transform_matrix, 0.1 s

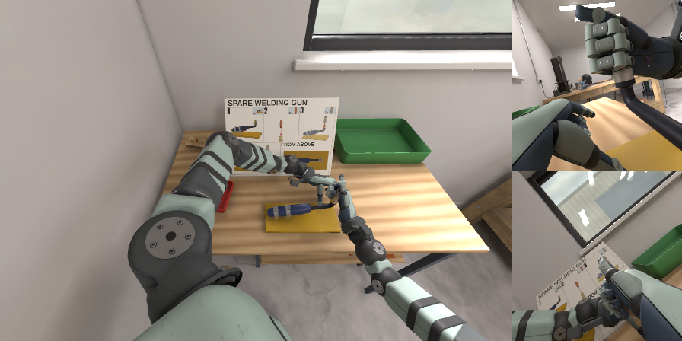R 473 219 1007, -35 93 10, 93 34 13, 0, tips 49 83 66, 19 43 62, 4 41 62, -10 41 61. L 547 190 893, -11 -73 -68, -74 52 -43, 60, tips 14 10 104, 13 -89 104, 5 -37 63, -8 -34 55. Base. Head 52 49. Camera 103 64 1490, 41 52 -75, 78 -62 0
right matrix: -0.086 0.932 -0.353 0.473 -0.140 0.340 0.930 0.219 0.986 0.129 0.101 1.007; gripper: 0.000; thumb: 0.049 0.083 0.066; index: 0.019 0.043 0.062; middle: 0.004 0.041 0.062; ring: -0.010 0.041 0.061
left matrix: -0.662 -0.741 -0.113 0.547 -0.453 0.516 -0.727 0.190 0.597 -0.430 -0.677 0.893; gripper: 0.060; thumb: 0.014 0.010 0.104; index: 0.013 -0.089 0.104; middle: 0.005 -0.037 0.063; ring: -0.008 -0.034 0.055
base: 0.000 0.000 0.000
head: 0.900 0.849

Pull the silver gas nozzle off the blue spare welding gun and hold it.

right matrix: -0.088 0.932 -0.351 0.475 -0.138 0.337 0.931 0.218 0.987 0.130 0.099 1.006; thumb: 0.047 0.083 0.065; index: 0.019 0.043 0.058; middle: 0.004 0.041 0.057; ring: -0.010 0.040 0.058
left matrix: -0.663 -0.740 -0.112 0.547 -0.452 0.516 -0.728 0.190 0.596 -0.432 -0.677 0.892; gripper: 0.063; thumb: 0.010 0.013 0.103
